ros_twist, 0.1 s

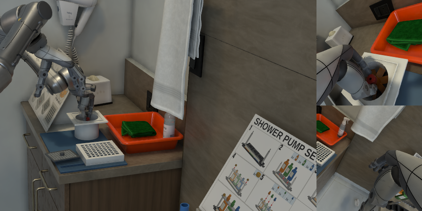R 553 -294 361, 0 0 -100, 100 0 0, 104, tips 9 -10 133, 25 112 135, 7 113 135, -11 113 131. L 755 194 87, 0 -1 -100, -59 -81 1, 15, tips 15 -29 134, 17 -73 135, 7 -47 74, -11 -44 66. Base. Camera 292 -1726 818, 35 88 -32, 93 -35 6

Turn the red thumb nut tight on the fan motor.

right_twist: {linear: {x: 0.000, y: 0.000, z: 0.000}, angular: {x: 0.00, y: 0.00, z: 0.00}}
right_gripper: {position: 0.104}
right_thumb: {thumb_x: 0.000, thumb_y: 0.000, thumb_z: 0.000}
right_index: {index_x: 0.000, index_y: 0.000, index_z: 0.000}
right_middle: {middle_x: 0.000, middle_y: 0.000, middle_z: 0.000}
right_ring: {ring_x: 0.000, ring_y: 0.000, ring_z: 0.000}
left_twist: {linear: {x: 0.004, y: 0.007, z: 0.006}, angular: {x: 0.01, y: 0.05, z: 2.01}}
left_gripper: {position: 0.017}
left_thumb: {thumb_x: 0.000, thumb_y: 0.000, thumb_z: 0.000}
left_index: {index_x: 0.000, index_y: -0.011, index_z: 0.002}
left_middle: {middle_x: -0.010, middle_y: 0.001, middle_z: 0.003}
left_ring: {ring_x: 0.000, ring_y: 0.000, ring_z: 0.000}
cmd_vel: {linear: {x: 0.000, y: 0.000}, angular: {z: 0.00}}
